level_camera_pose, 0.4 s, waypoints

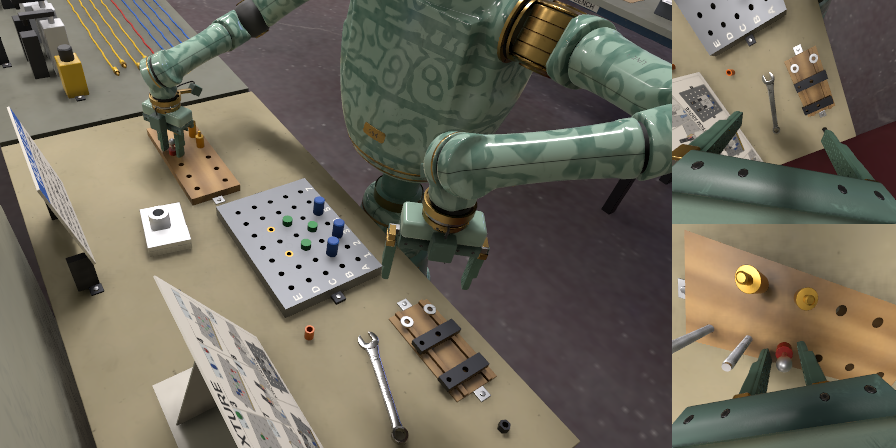R -327 786 1040, -1 100 1, 89 1 -45, 37. L 194 575 500, 1 100 0, 99 -1 -10, 110. Base. Camera 1681, 7 69 72, 99 -10 0
R418696510499600501589501455037 L549644375501600500599499490110 B500500500

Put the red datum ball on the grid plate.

R418696510499600501589501455010
